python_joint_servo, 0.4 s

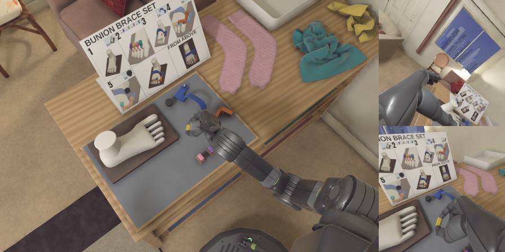R joints 12 13 0 126 -13 -95 84, 475 -314 94, 55 22 -81, 28 -96 -6, 8, tips 15 31 124, 15 62 125, 7 45 63, -10 41 56, -22 41 51. L joints 43 53 -10 105 -85 53 -119, 526 227 377, 11 -97 -21, -99 -12 1, 96, tips 15 12 123, 21 -106 124, 4 -106 125, -13 -107 122, -28 -104 102. Torso joints 270. Base. Camera 277 48 1019, 20 -36 -91, -87 -49 0
right.servo_j([0.214, 0.221, 0.000, 2.194, -0.228, -1.656, 1.459])
right.gripper.move(0.008)
right.move_thumb(0.015, 0.031, 0.124)
right.move_index(0.015, 0.062, 0.125)
right.move_middle(0.007, 0.045, 0.063)
right.move_ring(-0.010, 0.041, 0.056)
right.move_little(-0.022, 0.041, 0.051)
left.servo_j([0.747, 0.931, -0.179, 1.829, -1.480, 0.921, -2.085])
left.gripper.move(0.096)
left.move_thumb(0.015, 0.012, 0.123)
left.move_index(0.021, -0.106, 0.124)
left.move_middle(0.004, -0.106, 0.125)
left.move_ring(-0.013, -0.107, 0.122)
left.move_little(-0.028, -0.104, 0.102)
torso.move(0.270)
base.move(0.000, 0.000, 0.000)

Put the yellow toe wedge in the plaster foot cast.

right.servo_j([0.553, 0.038, -0.222, 1.769, -0.644, -1.891, 1.889])
right.gripper.move(0.000)
right.move_thumb(0.016, 0.044, 0.120)
right.move_index(0.017, 0.050, 0.121)
right.move_middle(0.007, 0.044, 0.064)
right.move_ring(-0.010, 0.043, 0.056)
right.move_little(-0.022, 0.042, 0.051)
left.servo_j([0.747, 0.930, -0.179, 1.828, -1.479, 0.922, -2.086])
